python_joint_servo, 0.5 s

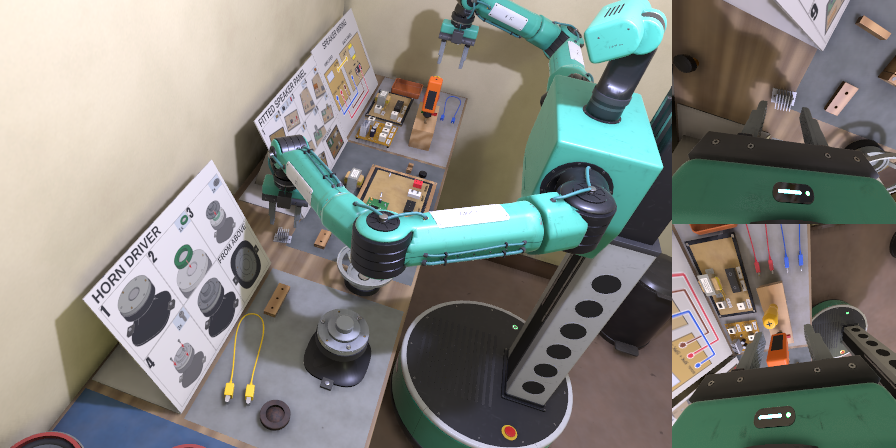R joints 121 92 -101 116 -82 109 -66, 403 -522 256, -1 0 -100, -100 -2 1, 58. L joints 87 34 -96 82 88 -82 -30, 678 202 65, 1 0 -100, -98 -21 -1, 49. Torso joints 564. Base. Camera 371 1124 950, 14 -73 -67, -95 -29 12
right.servo_j([2.116, 1.610, -1.757, 2.019, -1.425, 1.903, -1.151])
right.gripper.move(0.058)
left.servo_j([1.520, 0.601, -1.669, 1.425, 1.542, -1.430, -0.530])
left.gripper.move(0.049)
torso.move(0.564)
base.move(0.000, 0.000, 0.000)

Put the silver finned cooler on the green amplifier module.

right.servo_j([2.115, 1.607, -1.758, 2.020, -1.424, 1.902, -1.148])
left.servo_j([1.518, 0.605, -1.669, 1.426, 1.541, -1.431, -0.533])
